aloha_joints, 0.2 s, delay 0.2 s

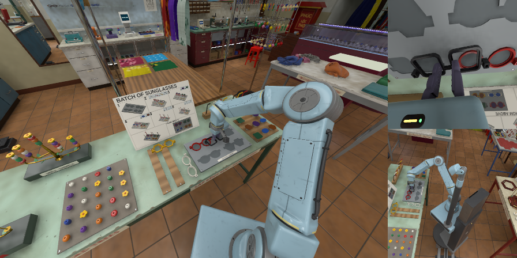R joints 8 42 48 105 -56 59 -6, 510 212 47, 0 1 -100, -77 64 0, 21. Torso joints 450. Base. Head 15 46. Camera 18 205 613, 67 18 -72, 26 -97 0
[0.131, 0.734, 0.838, 1.840, -0.973, 1.033, -0.112, 0.29, 0.450, 0.000, 0.000, 0.000, 0.258, 0.802]

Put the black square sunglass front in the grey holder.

[0.166, 0.818, 0.764, 1.652, -0.973, 1.107, -0.233, 0.00, 0.450, 0.000, 0.000, 0.000, 0.256, 0.802]
